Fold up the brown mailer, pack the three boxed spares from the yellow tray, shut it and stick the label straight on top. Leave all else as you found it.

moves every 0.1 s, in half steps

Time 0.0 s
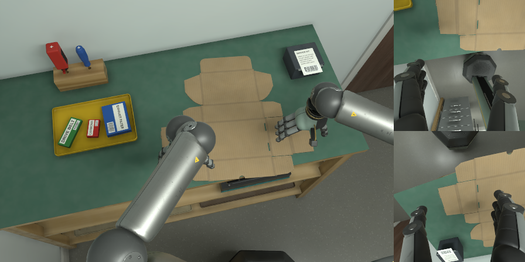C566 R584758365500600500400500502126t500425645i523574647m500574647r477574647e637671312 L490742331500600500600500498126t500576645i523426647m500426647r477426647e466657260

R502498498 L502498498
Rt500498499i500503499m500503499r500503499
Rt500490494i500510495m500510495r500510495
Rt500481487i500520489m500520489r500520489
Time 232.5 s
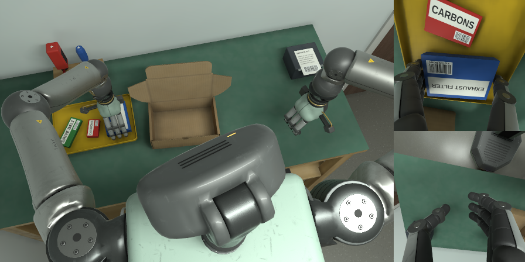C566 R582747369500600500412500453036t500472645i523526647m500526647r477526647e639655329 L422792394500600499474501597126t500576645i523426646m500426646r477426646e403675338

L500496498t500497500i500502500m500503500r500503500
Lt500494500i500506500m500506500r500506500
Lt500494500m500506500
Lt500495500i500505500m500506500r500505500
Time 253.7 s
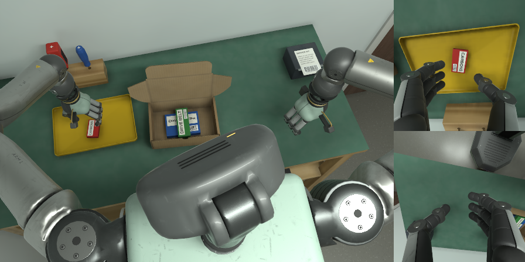C566 R582747369500600500412500453036t500472645i523526647m500526647r477526647e639655329 L401775386503600500400503498057t500539645i523464647m500464647r477464647e384666322

L504562487
L503550491
L501540494e514516510
L501532496e514514514
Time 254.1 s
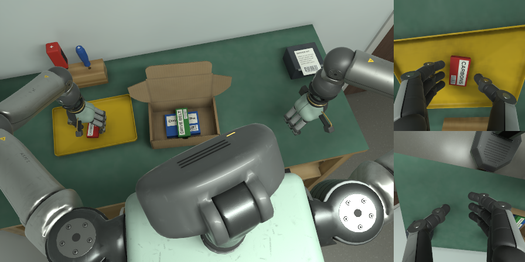C566 R582747369500600500412500453036t500472645i523526647m500526647r477526647e639655329 L402787384503600500400503498057t500539645i523464647m500464647r477464647e386672324

L502528498
L502528498
L500514500
L500506498
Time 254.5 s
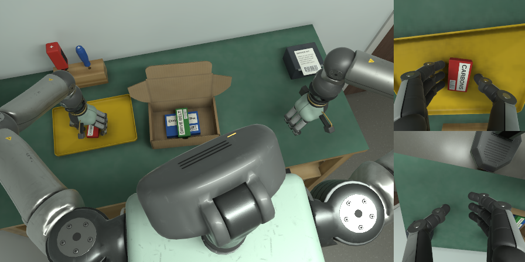C566 R582747369500600500412500453036t500472645i523526647m500526647r477526647e639655329 L402792384502600500400502498057t500538645i523464647m500464647r477464647e387675325

hold
hold
L500500498
L500496498t500498501i500502500m500502500r500502500
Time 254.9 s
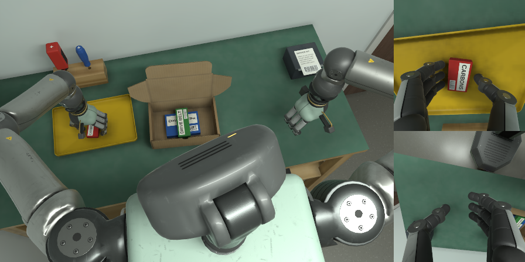C566 R582747369500600500412500453036t500472645i523526647m500526647r477526647e639655330 L402792384502600500400502498057t500538645i523464647m500464647r477464647e388675325

Lt500495500i500505500m500505500r500505500
Lt500492500i500509500m500508500r500508500
L501498496t500489500i500511500m500511500r500511500
Lt500498500i500501500m500501500r500501500
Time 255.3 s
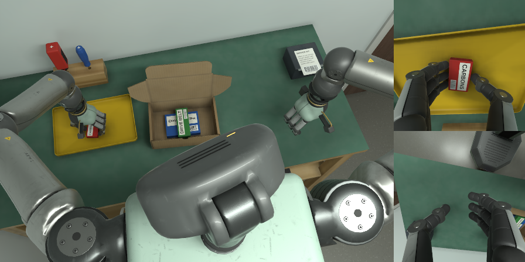C566 R582747369500600500412500453036t500472645i523526647m500526647r477526647e639655329 L402791384503600500400503498043t500532645i523472647m500471647r477471647e387675325

Lt500495499i500502499m500502499r500502499
Lt500492498i500503499m500503499r500503499
Lt500489498i500506499m500506499r500506499
Lt500491498
Li500506499m500506499r500506499
Lt500491498
Lm500505499
hold
L500490498
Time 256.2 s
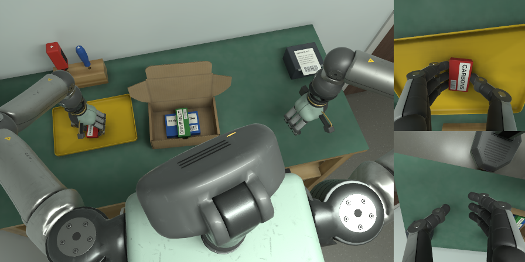C566 R582747369500600500412500453036t500472645i523526647m500526647r477526647e639655329 L402791384503600500400503498037t500528645i523474646m500473646r477473646e387675325

L500454498
L502416498
L506400497
L513404494
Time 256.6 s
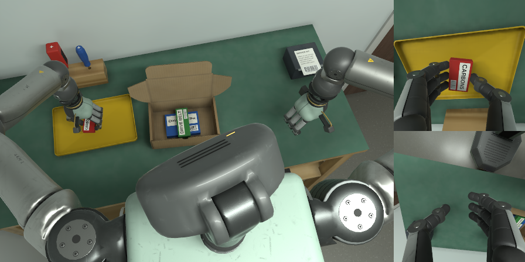C566 R582747369500600500412500453036t500472645i523526647m500526647r477526647e639655329 L402777384503600500400503498037t500528645i523474646m500473646r477473646e383667321

L530424487500496500500
Re497502505 L548442481500494502500e500470498
L569460475498494502500e507476509
L585476471498492502500
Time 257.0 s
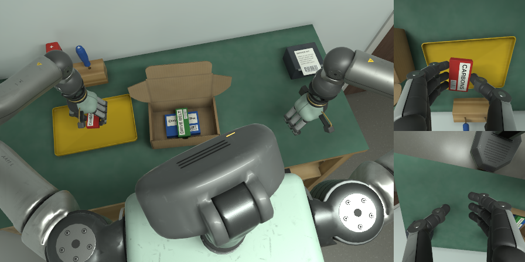C566 R582747369500600500412500453036t500472645i523526647m500526647r477526647e639655329 L412763380501600501400502494037t500528645i523474646m500473646r477473646e382660319

L593486476498492502500
L599490485498494500500
L599498497
L599502509500498500500e553508555
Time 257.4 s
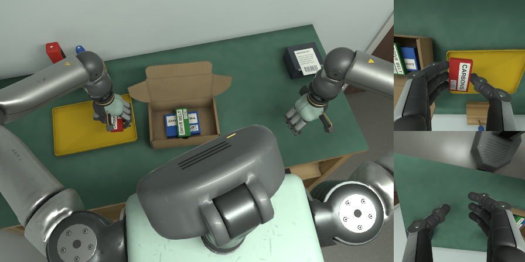C566 R582747369500600500412500453036t500472645i523526647m500526647r477526647e640656329 L431762377500600500401500490037t500528645i523474646m500473646r477473646e388661327

L600504517500498498500e563504557
L602506519
L598506519
L596504520502500498500
